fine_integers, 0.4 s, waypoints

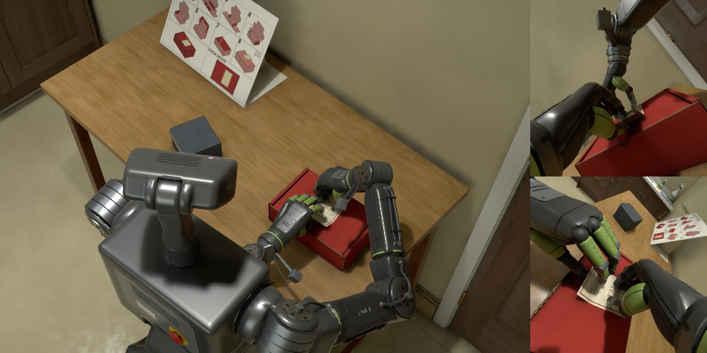R 503 -13 91, 0 1 -100, 5 100 1, 24, tips 19 28 124, 21 67 125, 4 66 125, -12 68 122, -27 70 109. L 443 -12 106, 79 -4 -61, -61 3 -79, 20, tips 16 -27 125, 21 -62 125, 3 -62 125, -13 -62 122, -27 -65 109. Base. Camera -356 -499 1497, 47 38 -80, 62 -79 -1
50277,-1288,9069,738,31384,91,2355,1939,2786,12391,2097,6667,12494,424,6614,12472,-1242,6753,12150,-2698,6954,10909,44274,-1188,10593,-16347,17236,-8510,2018,1587,-2688,12457,2110,-6186,12498,349,-6226,12501,-1262,-6226,12174,-2739,-6465,10941,0,0,0

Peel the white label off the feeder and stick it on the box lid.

50912,-1481,8137,714,31390,139,666,1631,4066,12090,2115,6011,12366,428,6364,12449,-1244,6748,12153,-2706,6975,10913,44297,-1118,10810,-16455,17325,-8451,1731,1379,-3046,12345,2109,-6225,12500,351,-6234,12499,-1261,-6245,12181,-2744,-6479,10940,8,1,0
